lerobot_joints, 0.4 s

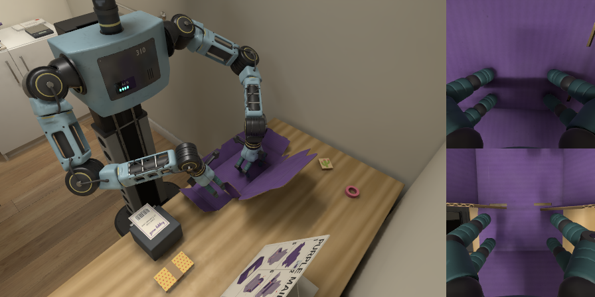R joints 25 13 -52 97 40 -83 57, 396 42 52, 2 38 -93, 100 -4 1, 73, tips 19 -45 131, 19 44 131, -19 44 131, -19 -43 131. L joints 46 50 -74 96 60 -74 -43, 432 233 7, 0 0 -100, 0 100 0, 60, tips 18 38 120, 19 -38 120, -19 -38 120, -19 38 120. Torso joints 767. Base. Camera 864 -390 865, -49 52 -70, 73 68 0
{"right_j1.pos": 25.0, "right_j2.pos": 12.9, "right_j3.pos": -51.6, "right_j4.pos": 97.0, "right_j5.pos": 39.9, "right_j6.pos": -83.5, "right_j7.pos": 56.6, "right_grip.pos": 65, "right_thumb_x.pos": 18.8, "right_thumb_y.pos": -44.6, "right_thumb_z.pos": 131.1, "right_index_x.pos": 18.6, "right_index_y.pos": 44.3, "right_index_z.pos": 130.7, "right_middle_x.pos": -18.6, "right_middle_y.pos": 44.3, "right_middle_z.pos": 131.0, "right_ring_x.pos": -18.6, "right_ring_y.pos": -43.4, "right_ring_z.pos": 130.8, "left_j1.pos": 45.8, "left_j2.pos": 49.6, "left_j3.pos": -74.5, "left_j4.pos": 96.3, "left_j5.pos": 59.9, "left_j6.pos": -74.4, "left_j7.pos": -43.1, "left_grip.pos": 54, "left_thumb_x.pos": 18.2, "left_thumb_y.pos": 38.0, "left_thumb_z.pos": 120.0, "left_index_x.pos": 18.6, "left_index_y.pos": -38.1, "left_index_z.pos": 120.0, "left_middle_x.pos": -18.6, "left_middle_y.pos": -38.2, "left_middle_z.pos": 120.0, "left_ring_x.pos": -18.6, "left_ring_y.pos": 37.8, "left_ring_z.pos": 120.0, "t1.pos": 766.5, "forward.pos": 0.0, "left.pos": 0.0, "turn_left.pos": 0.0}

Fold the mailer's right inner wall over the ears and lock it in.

{"right_j1.pos": 15.8, "right_j2.pos": 30.3, "right_j3.pos": -43.9, "right_j4.pos": 118.5, "right_j5.pos": 46.3, "right_j6.pos": -87.6, "right_j7.pos": 56.8, "right_grip.pos": 64, "right_thumb_x.pos": 18.8, "right_thumb_y.pos": -43.6, "right_thumb_z.pos": 131.1, "right_index_x.pos": 18.6, "right_index_y.pos": 43.9, "right_index_z.pos": 130.7, "right_middle_x.pos": -18.6, "right_middle_y.pos": 44.2, "right_middle_z.pos": 131.1, "right_ring_x.pos": -18.6, "right_ring_y.pos": -44.4, "right_ring_z.pos": 130.8, "left_j1.pos": 45.2, "left_j2.pos": 49.1, "left_j3.pos": -75.0, "left_j4.pos": 95.1, "left_j5.pos": 59.3, "left_j6.pos": -73.3, "left_j7.pos": -43.5, "left_grip.pos": 53, "left_thumb_x.pos": 18.5, "left_thumb_y.pos": 38.9, "left_thumb_z.pos": 121.1, "left_index_x.pos": 18.6, "left_index_y.pos": -37.1, "left_index_z.pos": 122.0, "left_middle_x.pos": -18.6, "left_middle_y.pos": -42.2, "left_middle_z.pos": 121.9, "left_ring_x.pos": -18.6, "left_ring_y.pos": 36.8, "left_ring_z.pos": 121.1, "t1.pos": 765.7, "forward.pos": 0.0, "left.pos": 0.0, "turn_left.pos": 0.0}
